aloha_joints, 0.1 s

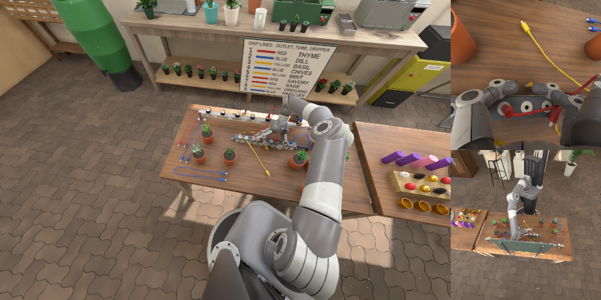R joints -7 79 35 52 -63 116 -120, 554 233 40, -63 -12 -77, -38 91 17, 23, tips 0 -26 158, 30 131 150, 0 21 160, -30 125 156. Torso joints 746. Base. Head 35 61. Camera -7 190 858, 40 28 -87, 57 -82 0
[-0.117, 1.387, 0.613, 0.911, -1.091, 2.031, -2.101, 0.15, 0.000, -0.026, 0.158, 0.030, 0.131, 0.150, 0.000, 0.021, 0.160, -0.030, 0.125, 0.156, 0.746, 0.000, 0.000, 0.000, 0.612, 1.061]

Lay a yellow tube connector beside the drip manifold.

[-0.255, 1.414, 0.538, 0.809, -1.215, 2.157, -2.345, 0.18, 0.000, -0.025, 0.158, 0.030, 0.137, 0.141, 0.000, 0.026, 0.161, -0.030, 0.124, 0.157, 0.746, 0.000, 0.000, 0.001, 0.612, 1.061]
